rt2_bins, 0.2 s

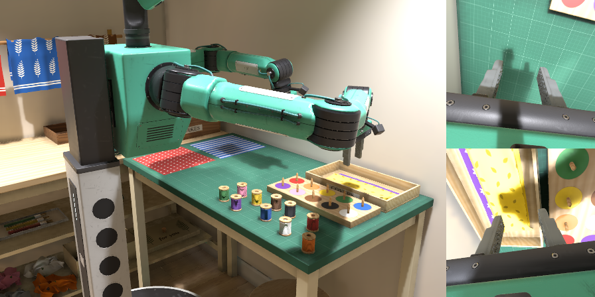R 608 -360 935, 18 16 -97, -97 -11 -20, 50. L 559 -80 984, 16 1 -99, -98 -15 -16, 50. Base. Camera -410 -1254 1395, 49 81 -31, 85 -52 -2

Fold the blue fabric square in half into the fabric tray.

0 125 148 130 128 131 128 140 119 159 141 136 134 132 140 128 128 128
